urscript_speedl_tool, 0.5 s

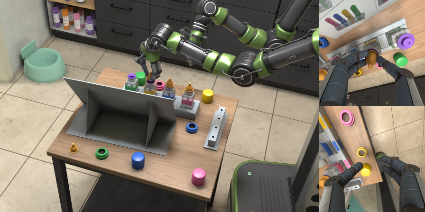R 204 1138 1551, 0 100 0, 51 0 86, 39, tips 0 -28 145, 12 28 147, -12 27 147. L 11 1146 1440, 4 100 -4, -68 6 73, 16, tips 0 17 144, 12 -16 146, -12 -17 146. Base. Camera 1299, 3 68 74, 100 -4 0

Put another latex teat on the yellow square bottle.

speedl(in_tool([-0.001, 0.000, 0.000, 0.00, 0.00, 0.00]), a=5) # right
rq_move(176) # right
set_thumb([0.000, 0.000, 0.000]) # right
set_index([0.000, 0.000, 0.000]) # right
set_middle([0.000, 0.000, 0.000]) # right
speedl(in_tool([-0.001, 0.000, 0.015, 0.00, 0.00, 0.00]), a=5) # left
rq_move(255) # left
set_thumb([0.000, 0.000, 0.000]) # left
set_index([0.000, 0.000, 0.000]) # left
set_middle([0.000, 0.005, -0.001]) # left
set_base([0.000, 0.000, 0.000])
